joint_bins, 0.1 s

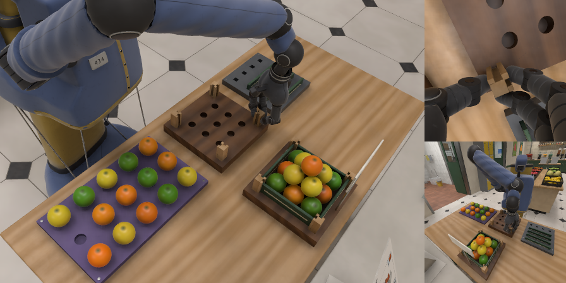R joints 134 10 -123 100 -56 44 36, 698 67 59, -10 3 -99, -80 59 10, 9, tips 0 -16 176, 15 21 179, -15 10 175. Torso joints 389. Base. Camera 914 -778 945, -26 58 -77, 87 49 8

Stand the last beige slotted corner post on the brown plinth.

128 128 128 128 128 128 128 0 128 126 129 128 133 130 128 128 128 128 128 128 128
